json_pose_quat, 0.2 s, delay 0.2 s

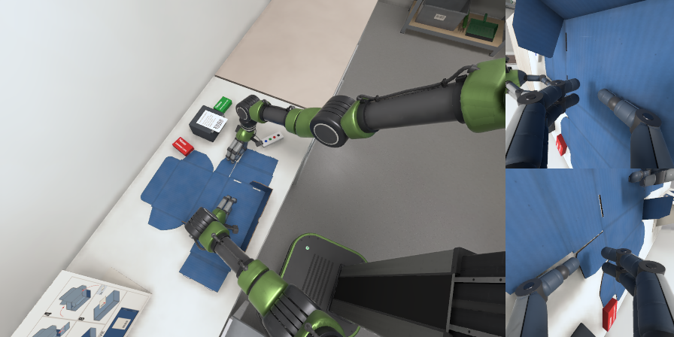R 620 -234 29, 15 73 -67, 13 65 74, 29, tips 0 -23 145, 12 24 146, -12 24 146. L 540 -45 30, 0 -75 -66, 0 66 -75, 24, tips 0 20 145, 12 -22 147, -12 -21 147. Base. Camera 323 132 903, 21 -37 -91, -90 -43 -4
{"right": {"position": [0.620, -0.234, 0.029], "rotation": [0.043, 0.093, 0.908, 0.405], "gripper": 0.029, "thumb": [0.000, -0.023, 0.145], "index": [0.012, 0.024, 0.146], "middle": [-0.012, 0.024, 0.146]}, "left": {"position": [0.540, -0.045, 0.030], "rotation": [0.002, 0.001, 0.910, -0.414], "gripper": 0.024, "thumb": [0.000, 0.020, 0.145], "index": [0.012, -0.022, 0.147], "middle": [-0.012, -0.021, 0.147]}, "base": [0.000, 0.000, 0.000]}

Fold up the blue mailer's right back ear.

{"right": {"position": [0.624, -0.218, 0.027], "rotation": [0.047, 0.103, 0.907, 0.405], "gripper": 0.033, "thumb": [0.000, -0.027, 0.146]}, "left": {"position": [0.536, -0.046, 0.019], "rotation": [-0.002, 0.001, 0.909, -0.418], "gripper": 0.056, "thumb": [0.000, 0.052, 0.148], "middle": [-0.012, -0.022, 0.147]}, "base": [0.000, 0.000, -0.001]}
